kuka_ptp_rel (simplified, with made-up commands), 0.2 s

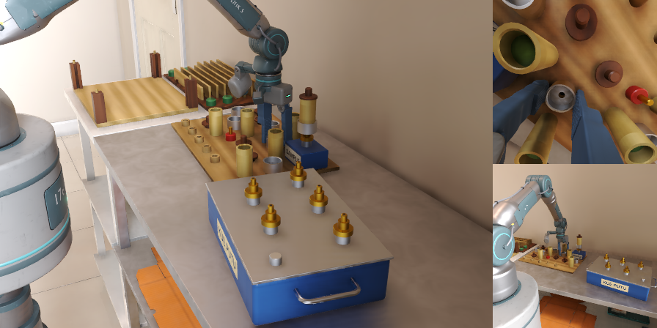R joints -23 58 77 0 45 -22, 643 255 29, 1 0 -100, -71 71 0, 45. Torso joints 209. Base. Camera 456 -1042 572, 9 90 -43, 99 -10 -1

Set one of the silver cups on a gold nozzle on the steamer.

PTP_REL {A1 -0.04, A2 0.02, A3 -0.04, A4 -0.08, A5 0.09, A6 0.08}
GRIP(34.9)
